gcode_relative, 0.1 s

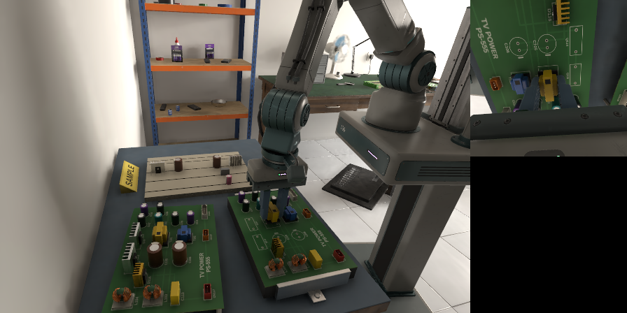R 475 313 57, 0 0 -100, 98 21 0, 25. Camera 592 774 423, -6 -89 -45, -100 5 4

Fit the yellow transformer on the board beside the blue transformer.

G91 G1 X0.0 Y-0.1 Z-2.0 A0.0 B0.0 C0.0 S0.4
